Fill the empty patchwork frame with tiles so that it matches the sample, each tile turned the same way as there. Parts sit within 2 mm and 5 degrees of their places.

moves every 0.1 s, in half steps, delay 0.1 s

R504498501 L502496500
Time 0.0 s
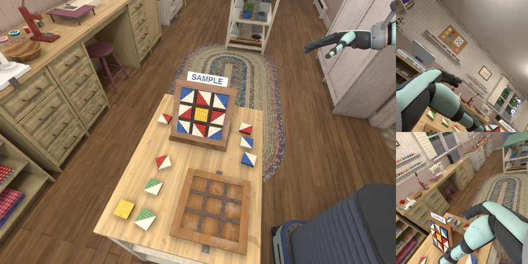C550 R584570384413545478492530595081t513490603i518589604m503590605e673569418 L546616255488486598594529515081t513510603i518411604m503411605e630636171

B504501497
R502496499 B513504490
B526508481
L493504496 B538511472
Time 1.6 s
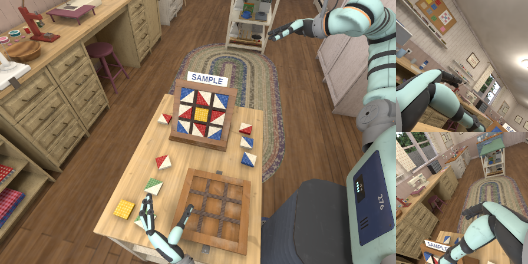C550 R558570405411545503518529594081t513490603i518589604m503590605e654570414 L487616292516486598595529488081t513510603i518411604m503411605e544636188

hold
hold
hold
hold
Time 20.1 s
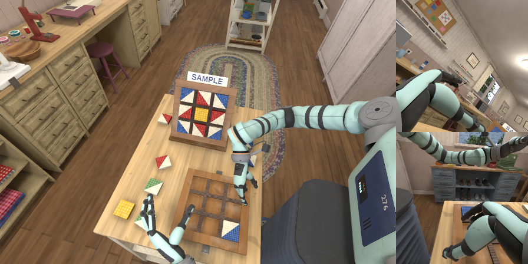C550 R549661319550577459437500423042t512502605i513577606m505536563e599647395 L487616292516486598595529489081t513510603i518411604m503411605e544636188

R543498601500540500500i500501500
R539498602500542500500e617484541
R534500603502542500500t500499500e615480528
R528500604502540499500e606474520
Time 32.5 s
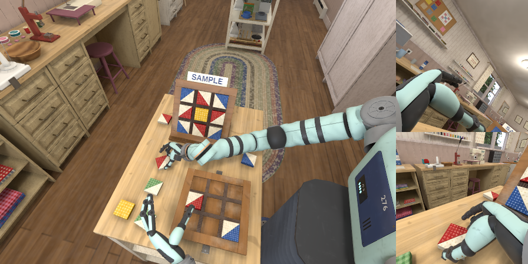C550 R469672355437574477465500594045t513500604i513579605m506537562e576646365 L487616291516486598595529489081t513510603i518411604m503411605e544636188

R504514501t500509500i500492500
R504506501t500512500i500488500
R502500500t500511500i500488500
Rt500499500i500499500
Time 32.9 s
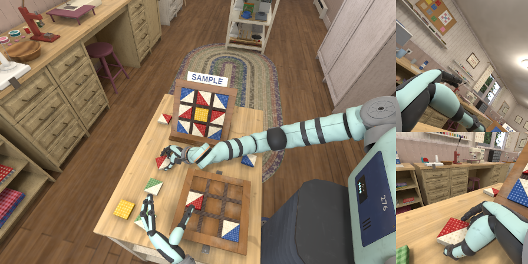C550 R469675355437574477465500594035t513507604i513572605m506537562e577646365 L487616291516486598595529489081t513510603i518411604m503411605e544636188

Rt500504500i501495500m500500499
Rt500510500i501490500m500500497
Rt500513499i501487499
Rm500500497
Rt501515498i501486498m500500497
hold
R504494501m500500497
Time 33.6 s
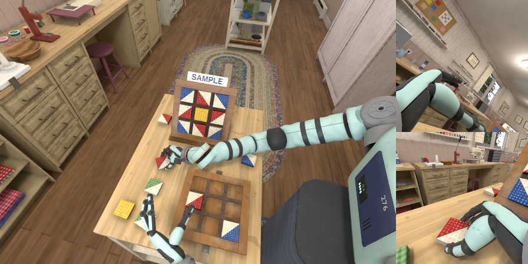C550 R469675355437574477465500594032t513508604i513569605m506537558e577646365 L487616291516486598595529489081t513510603i518411604m503411605e544636188

R504478501
R506458500500498500500
R520440493500490500500t501514499m500500498e505498522
R537434484500480500500e518506535
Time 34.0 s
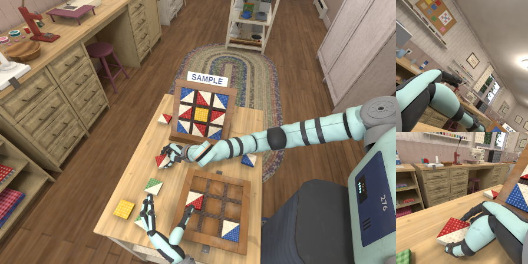C550 R469671354437574476465500594032t513508604i513570605m506537555e577646365 L487616291516486598595529489081t513510603i518411604m503411605e544636188

R562454476500468500500e538522545
R581478464500456500500m500501499e557530553
R588492460500450500500e562526557
R591498459498448500500e560518558
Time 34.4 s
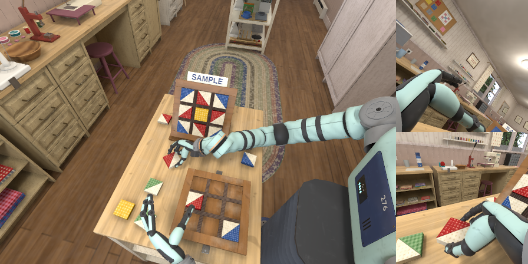C550 R482661348444574463444499583032t513508604i513569605m506537553e585651375 L487616291516486598595529489081t513510603i518411604m503411605e544636188

R591498457499448498500e558508558
R591498459499448498500e552498556
R591498459498448500500e548490555
R589500458498450500500e543486550
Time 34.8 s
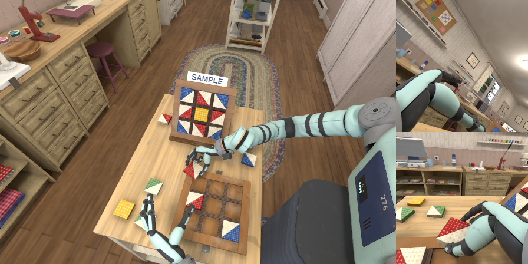C550 R502661338462575445417499556033t513508604i513569605m506538553e598653387 L487616291516486598595529489081t513510603i518411604m503411605e544636188

R581512462499454498500
R568524467499462498500
R542532481498476500500
R516534494
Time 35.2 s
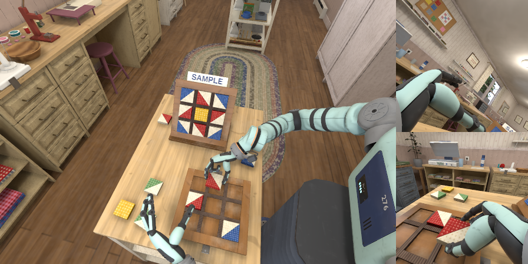C550 R520664330482575436404500526033t513508604i513569605m506538553e608652395 L487616292516486598595529489081t513510603i518411604m503411605e544636188

R504520499
R504506499500498498500
hold
hold
